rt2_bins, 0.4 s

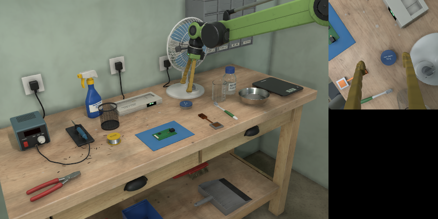R 219 -940 999, 23 -9 -97, -37 -93 0, 96. Camera 993 91 1517, -48 -76 -44, -83 55 -4

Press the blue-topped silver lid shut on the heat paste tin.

1 128 128 128 128 128 128 0
